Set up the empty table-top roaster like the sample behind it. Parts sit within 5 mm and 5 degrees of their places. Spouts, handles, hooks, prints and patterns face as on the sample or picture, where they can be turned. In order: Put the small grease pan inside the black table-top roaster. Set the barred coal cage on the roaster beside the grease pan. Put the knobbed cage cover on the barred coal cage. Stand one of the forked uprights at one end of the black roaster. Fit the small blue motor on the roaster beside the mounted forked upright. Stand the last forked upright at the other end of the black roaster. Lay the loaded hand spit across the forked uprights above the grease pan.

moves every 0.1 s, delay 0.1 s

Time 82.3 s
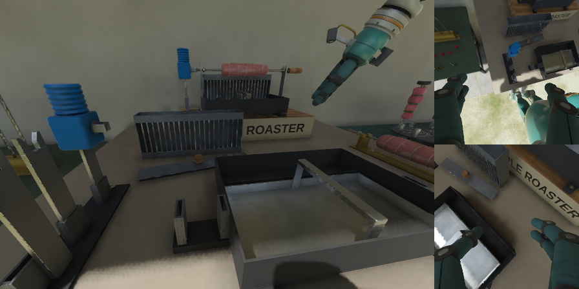C524 R565511353461588525556501583082t500450645i512549647m488549647e611481270 L412446270518590540598486486126t500575645i512426647m488426647e368435195 E500524

hold
B500500501
B500499507
B499497519
B499494533
B499492546
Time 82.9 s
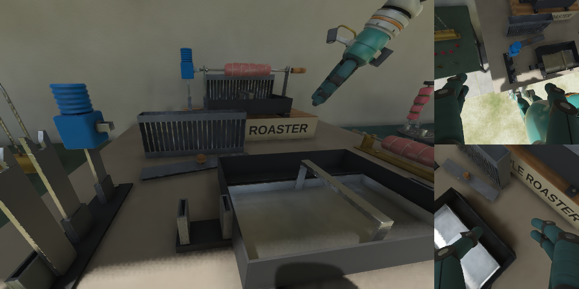C524 R564511353461588525556501583082t500450645i512549647m488549647e612481270 L412447270518590540598486486126t500575645i512426647m488426647e368435195 E500524

B500491556
B500489565
B499488571
B499488575
B499488575
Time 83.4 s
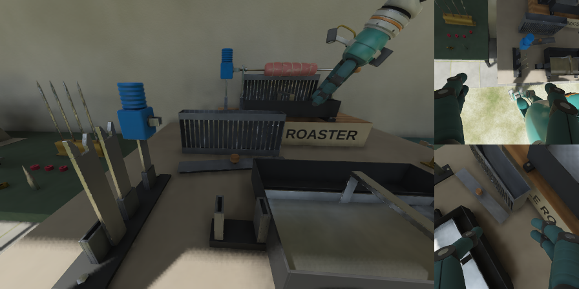C524 R564511353461588525556501583082t500450645i512549647m488549647e611481270 L412446270518590540598486486126t500575645i512426647m488426647e368435195 E500524

B499488573
B500489568
B500490560
B499492550
B499494539
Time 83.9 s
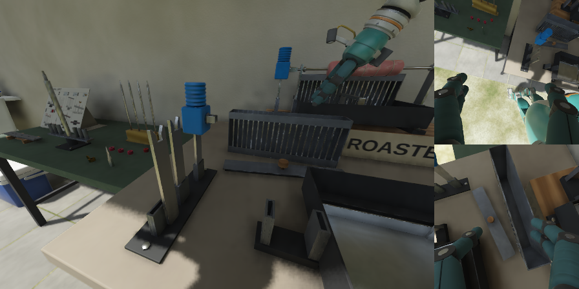C524 R564511353461588525556501583082t500450645i512549647m488549647e611481270 L412446270518590540598486486126t500575645i512426647m488426647e367435195 E500524

B500496525
B500498512
hold
hold
hold
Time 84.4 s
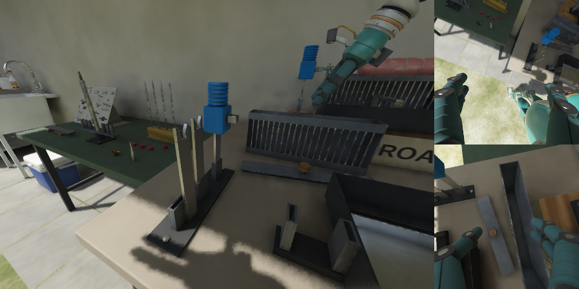C524 R564511353461588525556501583082t500450645i512549647m488549647e611481270 L412446270518590540598486486126t500575645i512426647m488426647e367435195 E500524

hold
hold
R501501506500498501500
R502502512501495501500
R502506521502491502500
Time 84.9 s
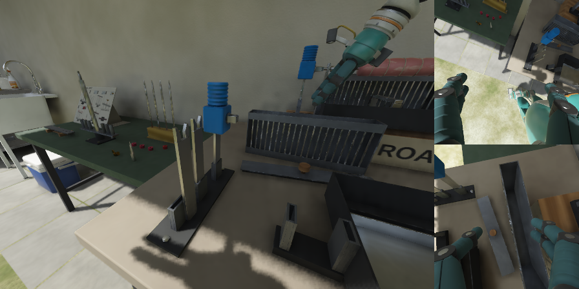C524 R565511353460588525555501584082t500450645i512549647m488549647e611481271 L412446270518590540598486486126t500575645i512426647m488426647e367435195 E500524

R503511526503489503500
R502515519502492502500
R501514509501496501500
R501508503501499500500
R501503501
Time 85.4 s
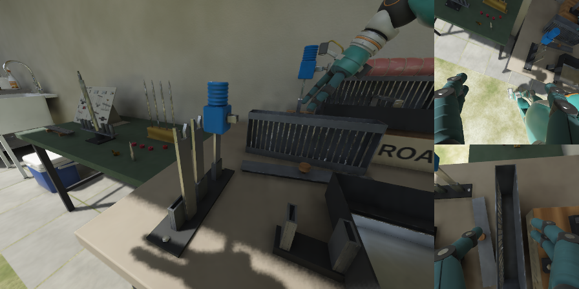C524 R565517363453586521542501591082t500450645i512549647m488549647e601482277 L412446270518590540598486486126t500575645i512426647m488426647e368435195 E500524

hold
hold
hold
hold
R500508499t500504500i500497500m500497500
R501518499i500496500m500496500
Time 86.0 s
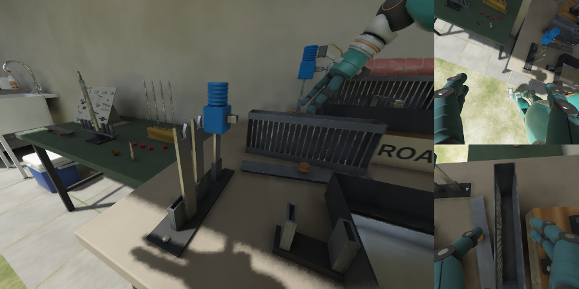C524 R566518363454586522542500591082t500450645i512549647m488549647e601482277 L412446270518590540598486486126t500575645i512426647m488426647e368435195 E500524

R501526499
R501529499t500507500i500496500m500496500
R500526499t500501500
R500518500t500507500i500496500m500495500
R500509500t500504500i500496500m500495500
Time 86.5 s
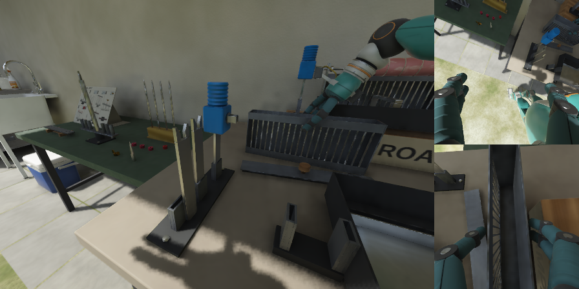C524 R566531363454586522542500591071t500456646i512544647m488544647e601488276 L412446270518590540598486486126t500575645i512426647m488426647e367435195 E500524

Rt500504500i500495500m500495500
Rt500502500i500495500m500496500
Rt500511499i500492499m500492499
Rt500503500i500497500m500497500
Rt500505500i500500499m500500499
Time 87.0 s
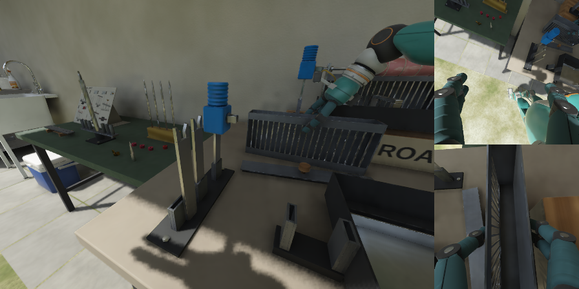C524 R566532363454586522542500591054t500465645i512537647m488537647e601489276 L412446270518590540598486486126t500575645i512426647m488426647e368435195 E500524

Rt500504500i500501500m500501500
hold
Rt500501500i500499500m500499500
Rt500514496i500487498m500487498
Rt500527490i500476495m500476495
Rt500534485i500471492m500471492
hold
Rt500534485i500471492m500471492
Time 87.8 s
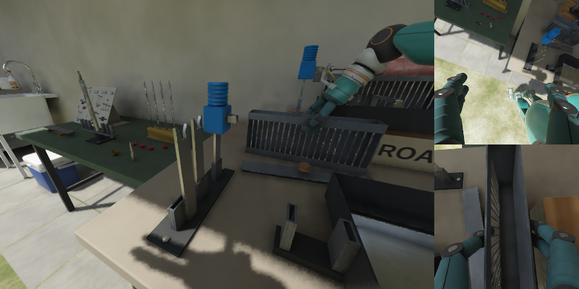C524 R566533363454586522543500590046t500471644i512535646m488535646e601489275 L412446270518590540598486486126t500575645i512426647m488426647e368435195 E500524

R501498500t500533486
R502491499m500470492
R503481496
R506464487
R509452477
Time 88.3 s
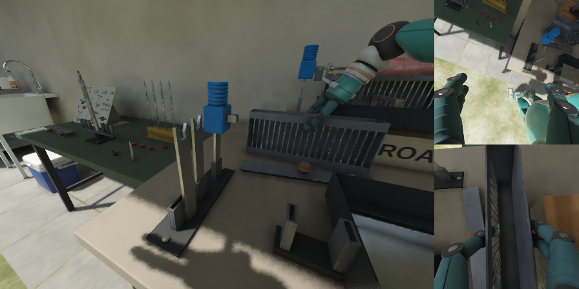C524 R567531361454586521543501590046t500472644i512535646m488535647e602488275 L412446270518590540598486486126t500575645i512426647m488426647e367435195 E500524

R516454464501500500500e536485474
R520463457e539487466
R522470454e537488463
R519473457e531487464
R514479467e522490472
